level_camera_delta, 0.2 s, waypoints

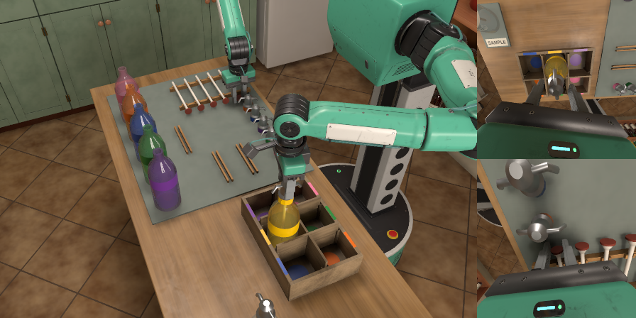R -14 1026 1325, 0 100 0, -92 0 -39, 24. L 98 797 699, 0 100 0, -16 0 99, 50. Base. Camera 1055, -1 71 70, 100 2 0

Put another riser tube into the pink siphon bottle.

R499482500500500500476 L501466516500499500500 B500500500
